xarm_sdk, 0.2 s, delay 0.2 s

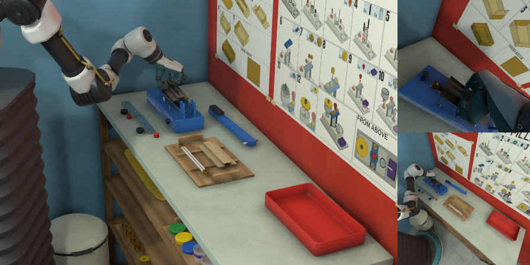R 522 -466 89, 2 -4 -100, 49 -87 4, 10, tips 18 29 107, 18 64 108, 6 45 63, -10 43 56, -22 42 51. Base. Camera -1475 -768 859, 90 9 -42, 10 -99 0
arm.set_servo_cartesian([521.5, -466.1, 88.8, 177.4, -0.2, 29.3])
arm.set_gripper_position(90)
arm.move_thumb(17.5, 28.9, 106.6)
arm.move_index(17.6, 63.8, 108.0)
arm.move_middle(6.3, 44.5, 63.1)
arm.move_ring(-9.9, 42.7, 56.1)
arm.move_little(-21.9, 41.9, 50.9)
base.move(0.0, 0.0, 0.0)

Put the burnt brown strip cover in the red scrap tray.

arm.set_servo_cartesian([504.1, -487.9, 133.4, 177.5, -0.1, 29.3])
arm.set_gripper_position(0)
arm.move_thumb(17.1, 31.9, 104.6)
arm.move_index(18.2, 58.6, 105.8)
arm.move_middle(6.3, 44.6, 63.1)
arm.move_ring(-9.8, 43.1, 56.0)
arm.move_little(-21.3, 41.0, 51.4)
base.move(0.0, 0.1, 0.0)
